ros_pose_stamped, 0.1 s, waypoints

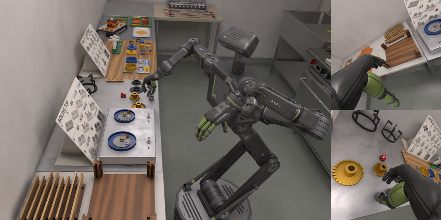R 346 -437 80, 0 -1 -100, 71 -70 1, 39, tips 15 20 125, 24 74 125, 6 74 125, -10 40 66, -21 39 59. L 332 374 354, 0 0 -100, -100 0 0, 96, tips 15 12 123, 21 -106 124, 4 -106 125, -13 -107 122, -28 -104 102. Base. Camera 827 1192 1060, -29 -78 -55, -95 31 5
right_pose: {position: {x: 0.3464, y: -0.4374, z: 0.0796}, orientation: {x: 0.922, y: 0.388, z: -0.002, w: 0.005}}
right_gripper: {position: 0.0388}
right_thumb: {thumb_x: 0.0148, thumb_y: 0.0202, thumb_z: 0.1247}
right_index: {index_x: 0.0237, index_y: 0.0740, index_z: 0.1253}
right_middle: {middle_x: 0.0062, middle_y: 0.0740, middle_z: 0.1250}
right_ring: {ring_x: -0.0098, ring_y: 0.0403, ring_z: 0.0659}
right_little: {little_x: -0.0211, little_y: 0.0391, little_z: 0.0594}
left_pose: {position: {x: 0.3316, y: 0.3735, z: 0.3540}, orientation: {x: 0.707, y: -0.707, z: 0.000, w: 0.001}}
left_gripper: {position: 0.0960}
left_thumb: {thumb_x: 0.0150, thumb_y: 0.0120, thumb_z: 0.1231}
left_index: {index_x: 0.0211, index_y: -0.1057, index_z: 0.1242}
left_middle: {middle_x: 0.0040, middle_y: -0.1062, middle_z: 0.1253}
left_ring: {ring_x: -0.0126, ring_y: -0.1069, ring_z: 0.1215}
left_little: {little_x: -0.0282, little_y: -0.1044, little_z: 0.1022}
base: {forward: 0.0000, left: 0.0000, turn_left: 0.000}

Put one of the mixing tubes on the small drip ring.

right_pose: {position: {x: 0.3286, y: -0.4959, z: 0.0599}, orientation: {x: 0.955, y: 0.297, z: 0.001, w: 0.015}}
right_gripper: {position: 0.0389}
right_thumb: {thumb_x: 0.0149, thumb_y: 0.0201, thumb_z: 0.1247}
right_middle: {middle_x: 0.0062, middle_y: 0.0741, middle_z: 0.1249}
right_ring: {ring_x: -0.0099, ring_y: 0.0404, ring_z: 0.0657}
right_little: {little_x: -0.0207, little_y: 0.0391, little_z: 0.0593}
left_pose: {position: {x: 0.3322, y: 0.3738, z: 0.3538}, orientation: {x: 0.707, y: -0.707, z: 0.000, w: 0.001}}
base: {forward: 0.0007, left: -0.0006, turn_left: 0.000}
